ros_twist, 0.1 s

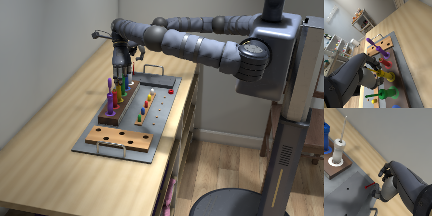R 688 -156 102, 11 5 -99, 89 44 12, 13, tips 18 27 106, 17 67 108, 6 43 74, -10 40 66, -22 39 60. L 601 153 145, -4 -2 -100, 48 -88 0, 25, tips 15 -27 124, 24 -67 125, 6 -67 125, -10 -40 66, -22 -39 60. Base. Camera -101 1437 854, 31 -81 -50, -92 -39 5

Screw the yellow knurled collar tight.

right_twist: {linear: {x: 0.000, y: 0.000, z: 0.000}, angular: {x: 0.00, y: 0.00, z: 0.00}}
right_gripper: {position: 0.013}
right_thumb: {thumb_x: 0.000, thumb_y: 0.000, thumb_z: 0.000}
right_index: {index_x: 0.000, index_y: 0.000, index_z: 0.000}
right_middle: {middle_x: 0.000, middle_y: 0.000, middle_z: 0.000}
right_ring: {ring_x: 0.000, ring_y: 0.000, ring_z: 0.000}
right_little: {little_x: 0.000, little_y: 0.000, little_z: 0.000}
left_twist: {linear: {x: 0.000, y: 0.000, z: 0.000}, angular: {x: 0.00, y: 0.00, z: -0.23}}
left_gripper: {position: 0.017}
left_thumb: {thumb_x: 0.000, thumb_y: 0.000, thumb_z: 0.000}
left_index: {index_x: 0.000, index_y: 0.000, index_z: 0.000}
left_middle: {middle_x: 0.000, middle_y: 0.000, middle_z: 0.000}
left_ring: {ring_x: 0.000, ring_y: 0.000, ring_z: 0.000}
left_little: {little_x: 0.000, little_y: 0.000, little_z: 0.000}
cmd_vel: {linear: {x: 0.000, y: 0.000}, angular: {z: 0.00}}
